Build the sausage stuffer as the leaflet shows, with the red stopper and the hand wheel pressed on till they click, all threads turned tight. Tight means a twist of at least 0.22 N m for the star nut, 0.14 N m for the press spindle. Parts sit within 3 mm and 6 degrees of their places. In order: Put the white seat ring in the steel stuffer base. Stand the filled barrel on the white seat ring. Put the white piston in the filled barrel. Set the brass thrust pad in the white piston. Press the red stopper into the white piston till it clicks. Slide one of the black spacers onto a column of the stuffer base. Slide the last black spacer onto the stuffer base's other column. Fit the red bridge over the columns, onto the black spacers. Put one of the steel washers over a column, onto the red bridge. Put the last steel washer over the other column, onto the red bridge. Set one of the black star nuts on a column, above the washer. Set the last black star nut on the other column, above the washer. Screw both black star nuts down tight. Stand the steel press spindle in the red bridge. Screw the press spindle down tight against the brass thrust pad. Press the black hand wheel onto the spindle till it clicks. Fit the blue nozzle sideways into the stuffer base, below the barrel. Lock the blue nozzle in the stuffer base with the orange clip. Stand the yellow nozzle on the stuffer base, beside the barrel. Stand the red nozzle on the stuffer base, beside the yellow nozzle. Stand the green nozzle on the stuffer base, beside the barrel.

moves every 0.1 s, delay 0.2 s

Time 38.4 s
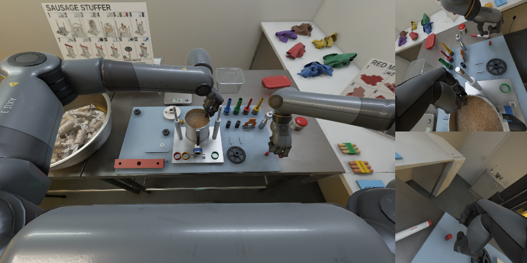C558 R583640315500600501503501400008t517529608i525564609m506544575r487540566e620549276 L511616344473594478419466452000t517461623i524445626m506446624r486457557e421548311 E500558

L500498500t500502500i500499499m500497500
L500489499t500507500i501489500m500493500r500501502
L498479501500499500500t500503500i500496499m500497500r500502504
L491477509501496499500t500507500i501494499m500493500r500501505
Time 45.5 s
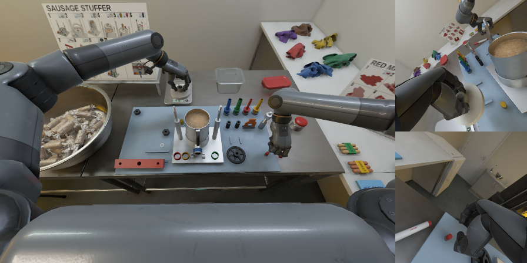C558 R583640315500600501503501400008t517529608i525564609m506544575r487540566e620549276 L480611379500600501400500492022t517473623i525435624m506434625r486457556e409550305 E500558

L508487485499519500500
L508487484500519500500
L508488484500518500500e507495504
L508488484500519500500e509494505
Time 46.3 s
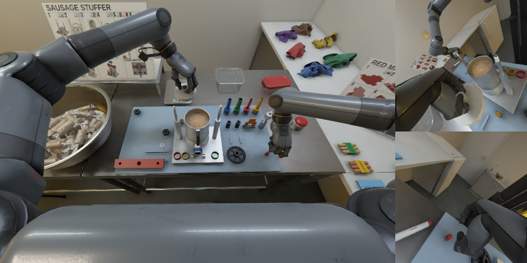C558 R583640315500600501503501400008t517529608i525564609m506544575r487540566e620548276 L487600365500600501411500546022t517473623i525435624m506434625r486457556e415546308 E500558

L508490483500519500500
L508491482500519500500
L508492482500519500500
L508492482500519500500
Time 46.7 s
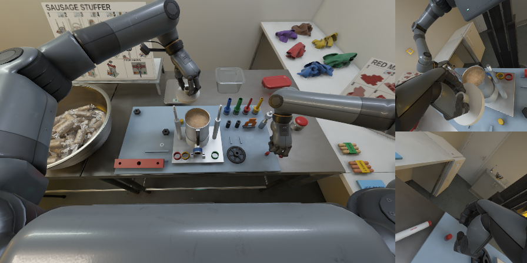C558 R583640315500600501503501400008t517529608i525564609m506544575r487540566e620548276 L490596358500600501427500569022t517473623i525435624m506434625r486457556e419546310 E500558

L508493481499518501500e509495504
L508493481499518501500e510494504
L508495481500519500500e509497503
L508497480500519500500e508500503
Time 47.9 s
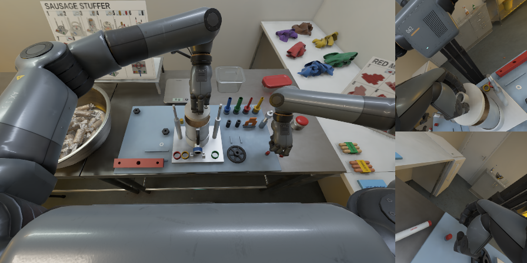C558 R582640315500600501503501400008t517529608i525564609m506544575r487540566e620548275 L499599337500600500502500600022t517473623i525435624m506434625r486457556e431547313 E500558

L500506499
hold
hold
L499499500501500500500
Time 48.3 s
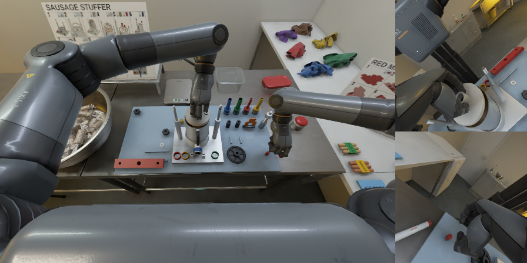C558 R582640315500600501503501400008t517529608i525564609m506544575r487540566e620548275 L500602336500600500511500599022t517473623i525435624m506434625r486457556e433545314 E500558

hold
hold
L500500500
L499501501
L499503501
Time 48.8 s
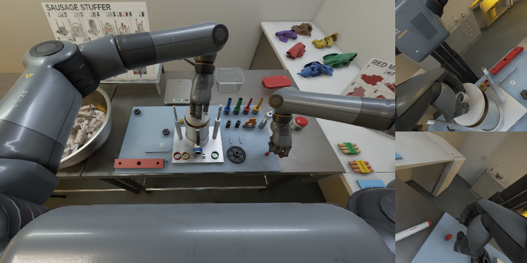C558 R583640315500600501503501400008t517529608i525564609m506544575r487540566e620548276 L500602337500600501511499599022t517473623i525435624m506434625r486457556e433545314 E500558

L499504501
L499504500
L500504500
L500504499
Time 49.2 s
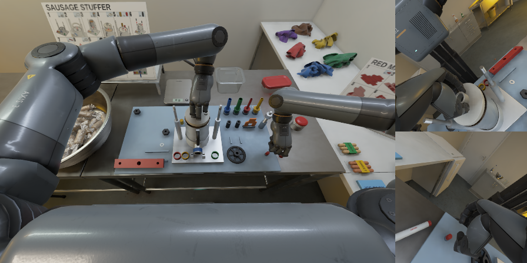C558 R583640315500600501503501400008t517529608i525564609m506544575r487540566e620548276 L499604337500600501511499599022t517473623i525435624m506434625r486457556e433546314 E500558

L500503499
L500503500
L500504500
L500505500
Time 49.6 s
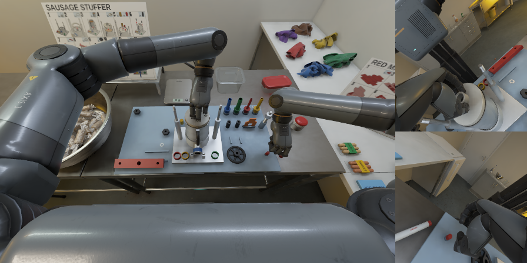C558 R583640315500600501503501400008t517529608i525564609m506544575r487540566e620548276 L499606337500600501511499599022t517473623i525435624m506434625r486457556e433547314 E500558

L500505500
L500505499
L500505499
L500505500
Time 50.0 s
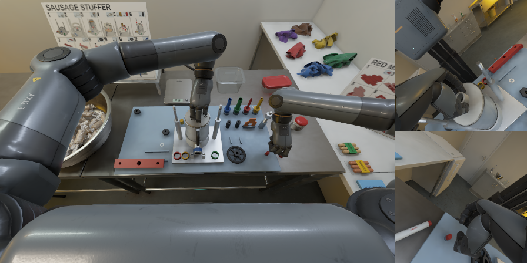C558 R583640315500600501503501400008t517529608i525564609m506544575r487540566e620548276 L499608337500600501511499599022t517473623i525435624m506434625r486457556e433548314 E500558

L500505500
L500505499
L500504499
hold
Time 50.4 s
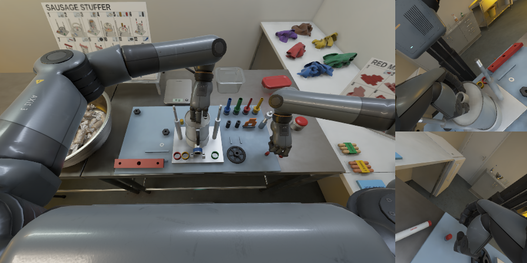C558 R583640315500600501503501400008t517529608i525564609m506544575r487540566e620548276 L499610337500600501511499599022t517473623i525435624m506434625r486457556e434549314 E500558

hold
Lt502486496i500507498m500507497
Lt500495499i500502499m500503499
L499499500t500501500i500499500m500499500
L499497500t500501500i500499500m500499500
L500489500t500501500i500498500m500498500
L499480502500499499500t500499500i500500499m500500499
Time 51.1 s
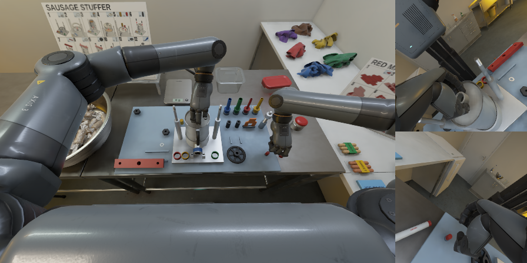C558 R583640315500600501503501400008t517529608i525564609m506544575r487540566e620548276 L499611337500600501511499599025t517475623i525434624m506433625r486457556e433549314 E500558

L493477509500496500500t500503500i500497500m500497500e494486500
L485481518500492500500t500503500i500497500m500496500r500501502
L476492530500489500500i500496501r500501505
L471503538500487500500r500500506
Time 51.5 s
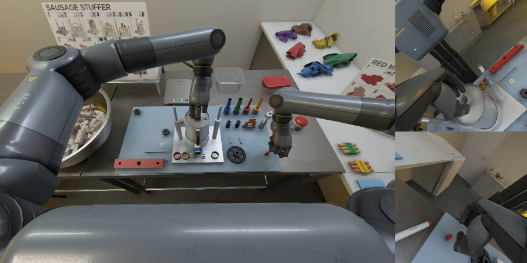C558 R582639315500600501503501400008t517529608i525564609m506544575r487540566e620548276 L497603340500600501507499600028t517476623i525432624m506431624r486457556e431545314 E500558

L469514540499486500500r500501505
L472523536500485500500r500501505e502509500
L477535529500485500500r500501504e504513499
L483543521501486500500r500501503e507519500
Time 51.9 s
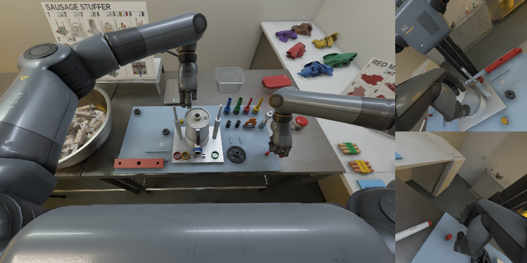C558 R583639315500600501503501400008t517529608i525564609m506544575r487540566e620548275 L485605355501600500487500599033t517478623i526429625m506428624r487459563e431548313 E500558

L489549512501486500500e505523499
L494552506501486500500
L497552500501486500500
L498548497501487500500
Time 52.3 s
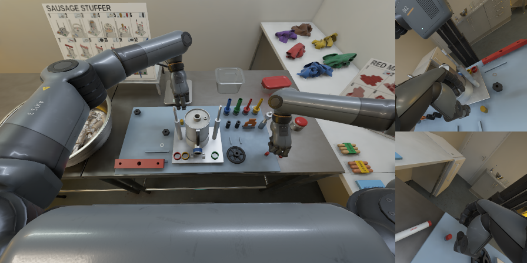C558 R582640315500600501503501400008t517529608i525564609m506544575r487540566e620549276 L478625363501600500466500594033t517478623i526429625m506428624r487460566e433558313 E500558

L499538497500490500500
L500526498500493500500
L501513499501496500500
hold
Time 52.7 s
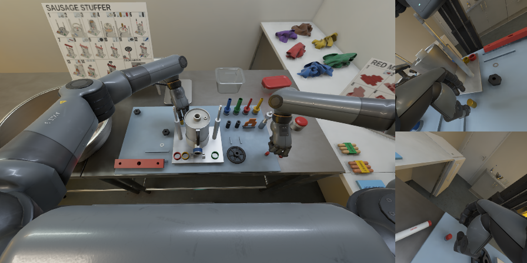C558 R583640315500600501503501400008t517529608i525564609m506544575r487540566e620548276 L478643362501600500450500587033t517478623i526429625m506428624r487460566e435566311 E500558

L500500500
hold
L500501500
L500506500
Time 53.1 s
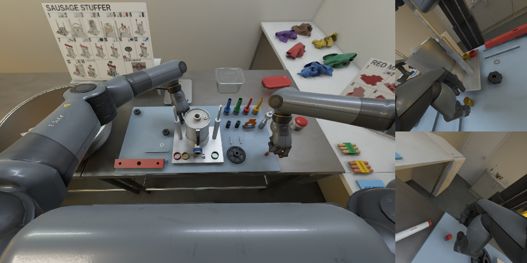C558 R583640315500600501503501400008t517529608i525564609m506544575r487540566e620549276 L478645362501600501448500586033t517478623i526429625m506428624r487460566e434567311 E500558

L500512500t500497500i500503500m500502500
L500514500499500500500t500495500i500505500m500505500
L500513500i499505500
L500508499t500496500i499505500m500505500
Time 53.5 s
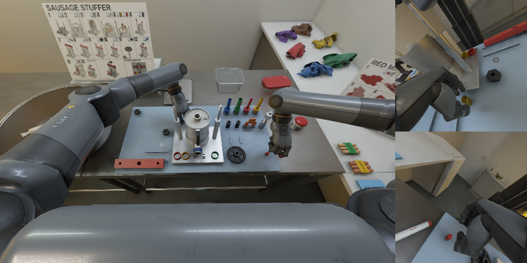C558 R583640315500600501503501400008t517529608i525564609m506544575r487540566e620549276 L478649362501600500448500586029t517476623i525431625m506430624r487460566e437569310 E500558

Lt500496500i499505500m500505500
Li499506500m500505500
Lt500496500i499506500m500505500
Lt500496500i499506500m500505500
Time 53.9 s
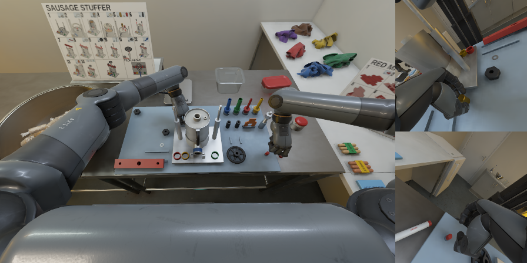C558 R583640315500600501503501400008t517529608i525564609m506544575r487540566e620549276 L478652362501600500448500586017t517471623i525438625m506437625r487460566e439570310 E500558

Lt500501500i500501500m500505500
Lt500495499i500503499m500502499
Lt501488497i500506498m500503498r500500497
hold
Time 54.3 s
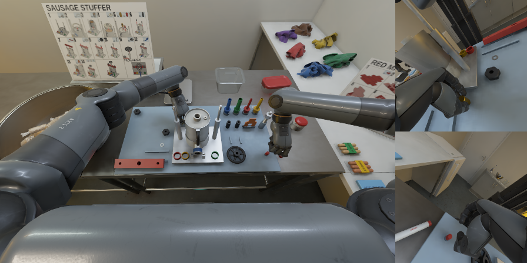C558 R582640315500600501503501400008t517529608i525564609m506544575r487540566e620549276 L477651362501600500448500586014t517471624i525441625m506440625r487460566e439570310 E500558

Lt501489497m500504498r500500497
Lt501488497i499507498m500506498r500500497
Rt500497504i500504505m500500504 Lr500500497
Rt499486512i501517514m500504522 Lr500500497
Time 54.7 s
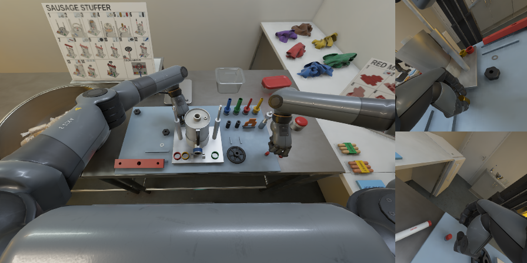C558 R583640315500600501503501400008t517529608i525564609m506544575r487540566e620549276 L477652362501600500448500586012t517469624i525441625m506439625r487460563e439570310 E500558

Rt499472516i503532515m500525542
Rt500466510i503532508m500549542 L500500500r500499497
Rt501473502i502524500m500557526
Rt501485498m500536507
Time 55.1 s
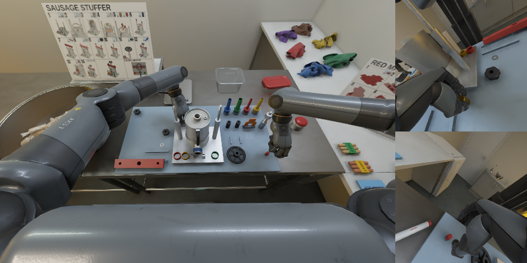C558 R583640315500600501503501400062t516502624i528596626m506566617r487540566e620549276 L478652362501600500448500586012t517469624i524442625m506440625r487460559e439570310 E500558

Rm500519500 Lr500499499
hold
hold
Lt502488496r500499499
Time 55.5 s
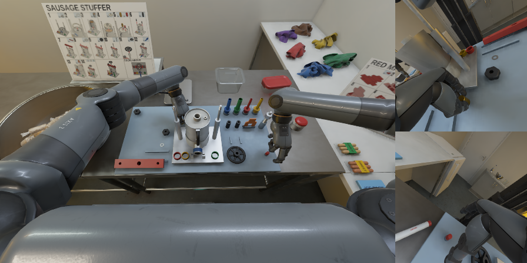C558 R583640315500600501503501400096t517488622i529605624m506606625r487540566e620549276 L478652362501600500448500586012t517469624i524442625m506440625r487458557e439570310 E500558

hold
Lt502487496m500506497
Li499507497
hold
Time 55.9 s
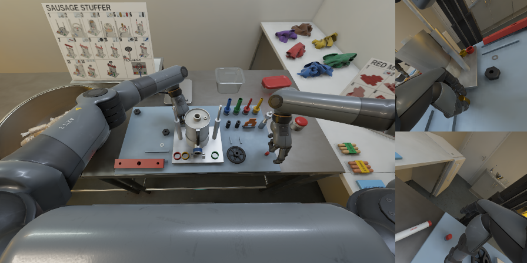C558 R583640315500600501503501400096t517487622i529605624m506607625r487540566e620549276 L478652362501600500448500586012t517469623i524442625m506440625r486457556e439570310 E500558

Lt502486496
Lm500507497
Li499508498
hold
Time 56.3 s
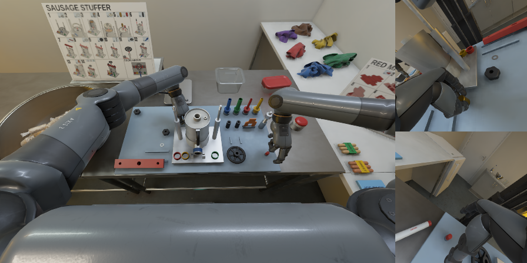C558 R583640315500600501503501400096t517487622i529605624m506607625r487540566e620549276 L478652362501600500448500586012t517469623i524442625m506440624r486457556e439570310 E500558

Rt500510502i500496501m500496500 L500496500t502485495e499495502
R500501500t500515502i499490501m500491500 L500487500i499508497e491490503
R500502500t500516501i499489500m500488500 L501476500e484486503
R500502500t500511500i499491499m500488500 L502463498i499509497
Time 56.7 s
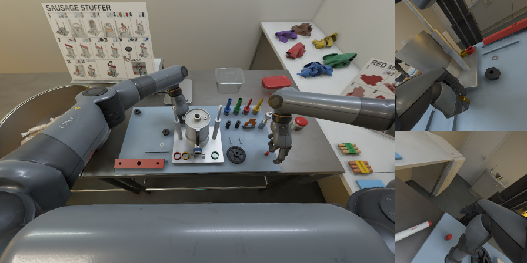C558 R583640315500600501503501400088t517496624i528600626m506602625r487540566e620549276 L478649362501600500448500586011t517469623i524442625m506440624r486457556e437568311 E500558

R500501500t500510500i499492499m500488500 L503453498t502484496m500508497
R500502499t500512500i499489500m500488500 L503449497
R500503500t500516500i499488500m500488500 L504448495e483474501
R500503500t500511500i499488500m500488500 L505448494e485474500
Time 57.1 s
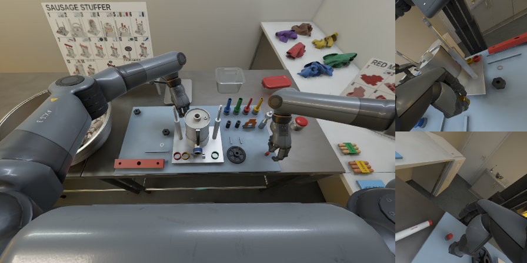C558 R583641316500600501503501400063t517509624i527588625m506589625r487540566e620549276 L479634362501600501448500586011t517469623i524442625m506440625r486457556e430562311 E500558

R500503500t500509500i499488500m500488500 L507450492e486476498
R500504500t500501500i499490500m500489500 L510453486e489479499
R500504500t500502500i500495500m500495500 L515456480e488480497
R500504500 L522465472e490483497
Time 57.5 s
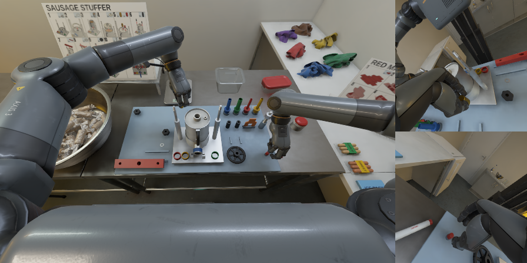C558 R583643316500600501503501400032t517523624i526571625m506572625r487540566e619550276 L482610358501600501448500586011t517468624i524442625m506440625r486457556e421549311 E500558

R500504500t500511498i500496499m500496499r500500499 L527476466
R500503501t500502500i500499500m500499500r500500501 L530486464
R500504500 L528495467
R500504500r500500501 L522503475
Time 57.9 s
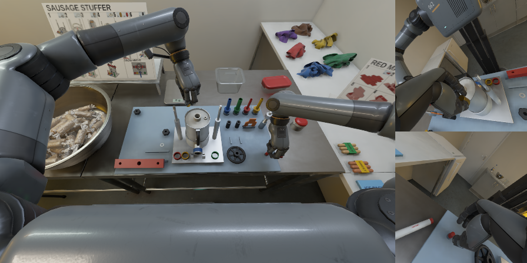C558 R583644316500600501503501400022t517528623i525567624m506568624r487540566e619551277 L493598344500600501448499586011t517468624i524442625m506440625r486457556e418544310 E500558

R500503500 L514506484
R500503501 L506504492
R500503501
R500502500
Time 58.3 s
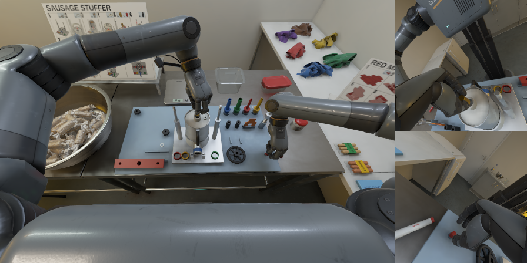C558 R583646316500600501503501400027t517525624i525568625m506569625r487540567e619552277 L499600336500600501448500586011t517468624i524442625m506440625r486457556e418545310 E500558

R500502500
R500502500 L500500500
R500502500
R500502499499500500500
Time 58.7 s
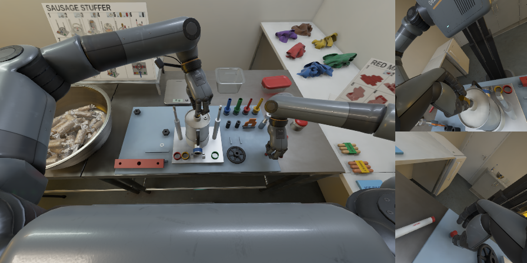C558 R583647316500600501503501400027t517525624i525568625m506569625r487540567e618553278 L499600336501600500448500586011t517468624i524442625m506440625r486457556e418545310 E500558

hold
hold
R500500500
hold
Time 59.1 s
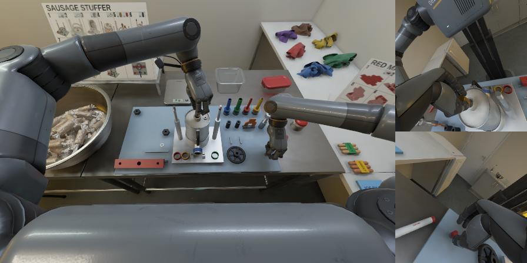C558 R583648316500600500503500400027t517525624i525568625m506569625r487540567e618553278 L499600336501600500448500586011t517468624i524442625m506440625r486457556e418545310 E500558

hold
L499501499500500501500
L499503499500500502500
L499504499
L500504500
L500504500
L500504500e500498501
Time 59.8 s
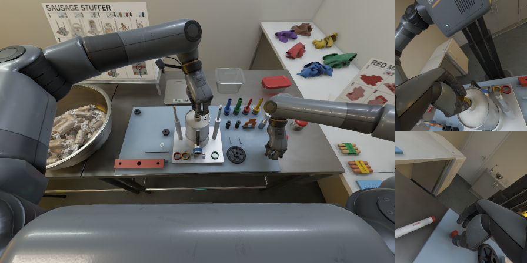C558 R583648316500600500503500400027t517525624i525568625m506569625r487540567e618553278 L499601336499600500448499586011t517468624i524442625m506440625r486457556e418546310 E500558

L499505500
L499505500
L500505500
L500505500
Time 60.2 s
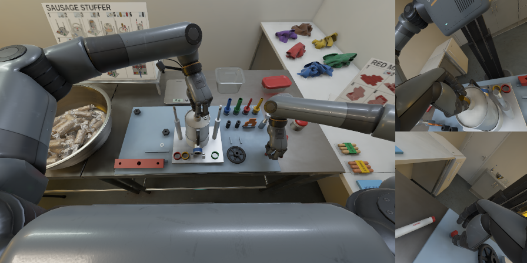C558 R583648316500600500503500400027t517525624i525568625m506569625r487540567e618553278 L499603336499600500448499586011t517468624i524442625m506440625r486457556e419545310 E500558

L500505499
L500504499t501489497i500506498m500505498
L500502500t500498500i500501500m500501500
Lt500501500i500499500m500499500
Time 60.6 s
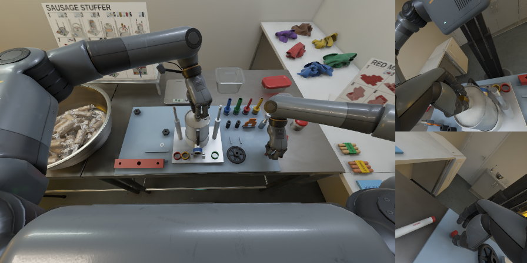C558 R583648316500600500503500400027t517525624i525568625m506569625r487540567e618553278 L499605336499600500448499586011t517469624i524442625m506440625r486457556e419546310 E500558

Lt500501500i500499500m500499500
Lt500501500i500498500m500498500
Lt500502500i500497500m500497500
Lt500506499i501491499m500493499r500501502
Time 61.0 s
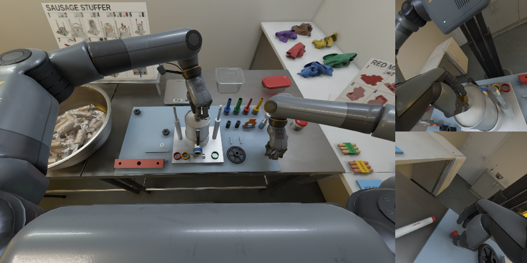C558 R583648316500600500503500400027t517525624i525568625m506569625r487540567e618553278 L499606336499600500448499586015t517471624i525440626m506438625r486457556e419547310 E500558

Lt500507499i501491499m500493499r500502506
Lt500503500r500503507
Li500498500m500498500r500501506
Lt500499500r500500504
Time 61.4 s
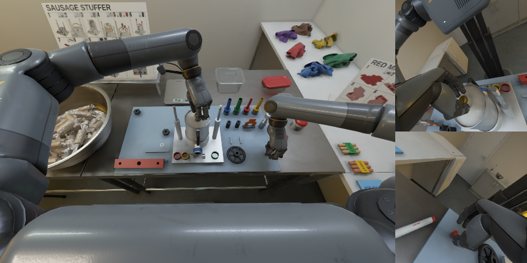C558 R583648316500600500503500400027t517525624i525568625m506569625r487540567e618553278 L499606336499600500448499586029t517477623i525432625m506432624r487459560e419547310 E500558

Lr500500503
Lr500500502
hold
hold
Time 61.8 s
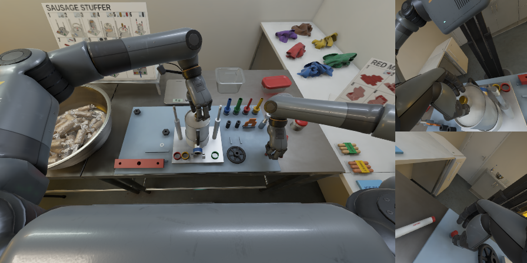C558 R583648316500600500503500400027t517525624i525568625m506569625r487540567e618553278 L499606336499600500448499586029t517476624i526431625m506430624r487460566e419547310 E500558

R500506501 L500493500
R500513501t500504500i500497500m500497500 L500487500
R500515500t500507500i500495500m500495500 L500490500
R500514500501500500500m500495500
R500508500t500506500i500495500m500495500 L500499499
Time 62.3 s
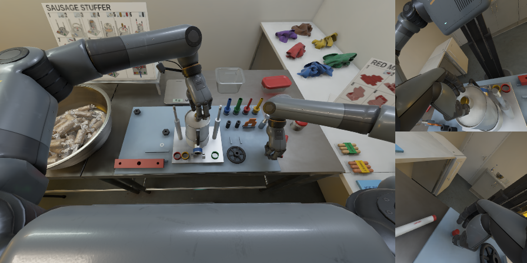C558 R583651316500600500503500400024t517527624i525567625m506567625r487540567e617556279 L499603336499600501448499586029t517476624i526431625m506430624r487460566e419545310 E500558

Rt500505500i500495500m500495500
Rt500505500i500495500m500495500
Rt500505500i499495500m500495500
Rt500501500i499495500m500499500
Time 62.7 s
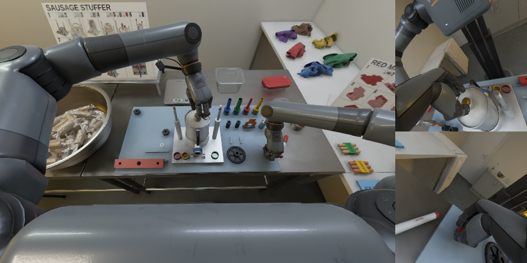C558 R583654316500600501503501400010t517534624i525561625m506561625r487540567e617557279 L499602336499600500448499586029t517476624i526431625m506430624r487460566e418545310 E500558

Ri499494499
Rt500508497i500497498m500496498r500500499
Rt501515495i500496498m500493497r500500497
hold
